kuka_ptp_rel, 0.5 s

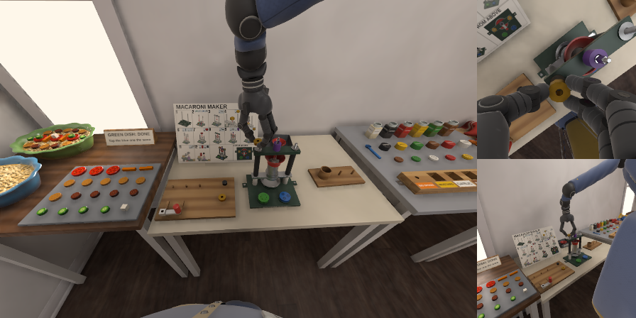R joints 139 12 -119 116 -63 36 -53, 613 10 258, 3 -13 -99, -49 -87 10, 18, tips 0 -20 176, 15 21 177, -15 20 177. Torso joints 545. Head 8 42. Camera 138 9 587, 74 10 -67, 14 -99 0

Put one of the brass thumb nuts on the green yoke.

PTP_REL {A1 -0.46, A2 1.96, A3 0.14, A4 0.54, A5 0.92, A6 -0.53, A7 -0.22}
GRIP(3.4)
